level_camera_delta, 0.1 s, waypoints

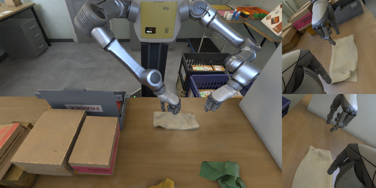R 149 601 498, 0 100 0, 94 0 -35, 30, tips 13 19 134, 16 83 136, 7 47 80, -11 43 71. L 359 580 497, 0 100 0, 91 0 41, 16, tips 15 -28 134, 16 -74 135, 7 -47 80, -11 -44 71. Base. Camera 682, -1 69 72, 100 1 0

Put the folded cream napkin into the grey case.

R509507498500495500499t500501500i500499500m500500500r500500500 L500500500500500500501t500500500i500500500m499500499r500500500 B500500500
